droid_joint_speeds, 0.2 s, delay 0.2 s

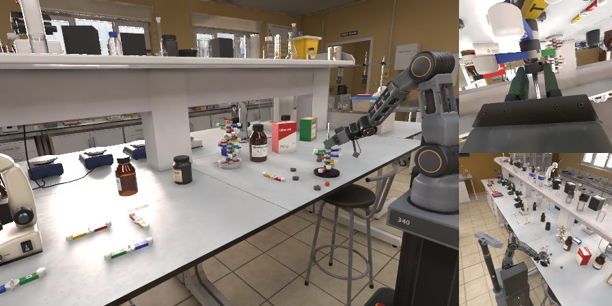R joints 111 8 132 111 35 44, -9 -458 1059, 25 -83 -50, 96 29 0, 29. Torso joints 521. Base. Camera 1141 218 1369, -60 -76 -26, -78 63 -5

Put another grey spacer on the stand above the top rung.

[0.00, 0.00, 0.00, 0.00, 0.00, 0.00, 0.52, 0.000, 0.000, 0.000, 0.00]
